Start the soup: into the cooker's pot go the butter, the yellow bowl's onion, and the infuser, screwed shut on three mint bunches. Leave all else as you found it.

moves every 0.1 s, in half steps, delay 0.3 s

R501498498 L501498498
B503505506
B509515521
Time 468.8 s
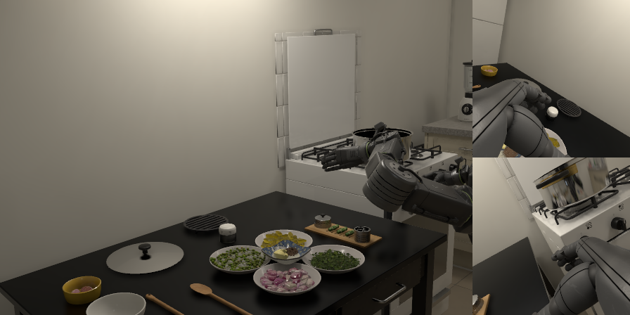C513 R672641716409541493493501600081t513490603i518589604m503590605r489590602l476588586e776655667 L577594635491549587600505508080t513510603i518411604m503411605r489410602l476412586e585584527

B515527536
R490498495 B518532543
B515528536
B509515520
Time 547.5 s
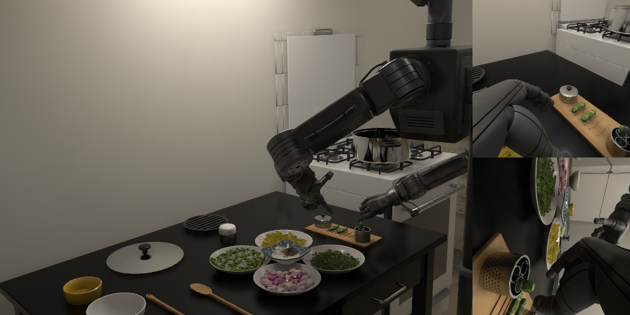C513 R607657675456569557416491446015t513520605i513559606m505536562r492534555l482533550e708589658 L568640657560575528542500409072t512503605i520419605m505418605r492466555l482467550e532570563

R479494548419554507500
R481500549419554507500
R481510549419554507500
R481516549419554507500
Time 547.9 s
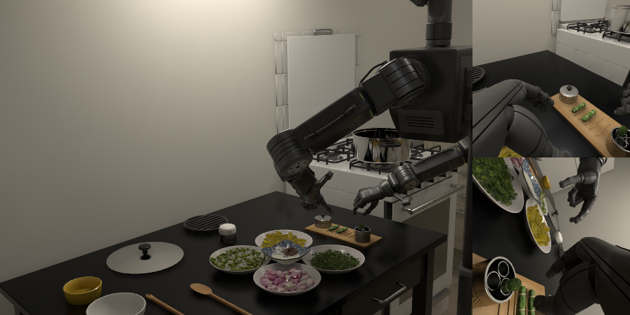C513 R604654681466588535406472480015t513520605i513559606m505536562r492534555l482533550e706587667 L568641657560575528542500409072t512503605i520419605m505418605r492466555l482467550e532570563

R481524549417554508500
R482528551418554505500
R483532549420554505500
R484532544424550505500
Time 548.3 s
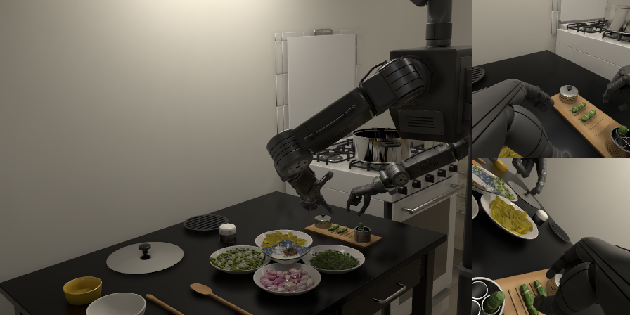C513 R601656688468595500408469524015t513520605i513559606m505536562r492534555l482533550e701586674 L568641657560575528542500409072t512503605i520419605m505418605r492466555l482467550e532570563

R488528537439542505500
R492520529455532503500
R497510518475520501500
hold
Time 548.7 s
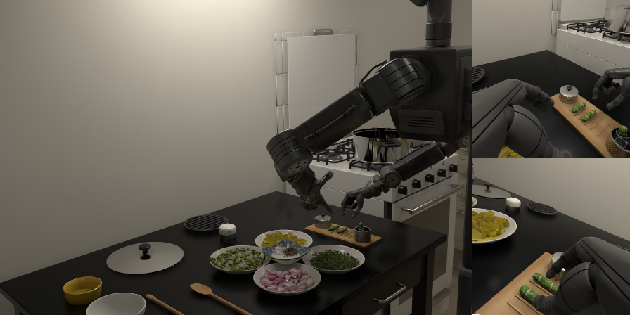C513 R597661695460586468422487561015t513520605i513559606m505536562r492534555l482533550e692584684 L568641657560575528542500409072t512503605i520419605m505418605r492466555l482467550e532570563

hold
R501498498500500500500
hold
hold
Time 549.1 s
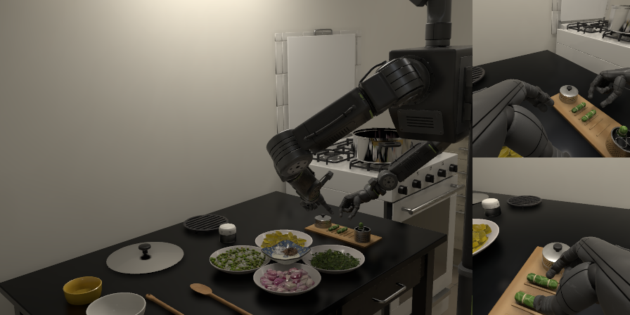C513 R596663699454578457432500573015t513520605i513559606m505536562r492534555l482533550e687581689 L568641657560575528542500409072t512503605i520419605m505418605r492466555l482467550e532570563

hold
R498518494
R497534488500502500500
R494548487500504500500
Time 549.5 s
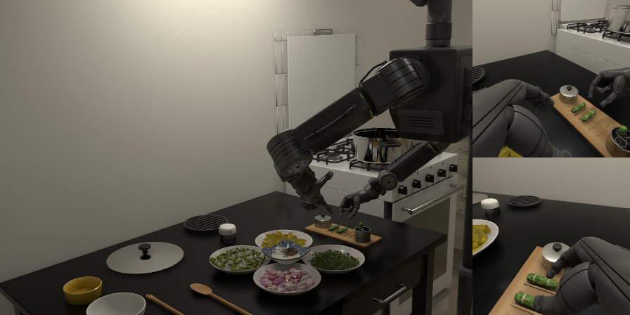C513 R596663699453577457432500573015t513520605i513559606m505536562r492534555l482533550e687581689 L568641657560575528542500409072t512503605i520419605m505418605r492466555l482467550e532570563

R495548489
R496544493
R499534496
R499522498
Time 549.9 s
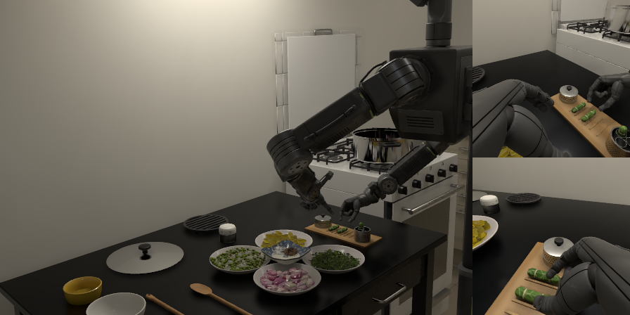C513 R595668698453577457433500574015t513520605i513559606m505536562r492534555l482533550e684583688 L568641657560575528542500409072t512503605i520419605m505418605r492466555l482467550e532570563

R502510499
hold
hold
hold
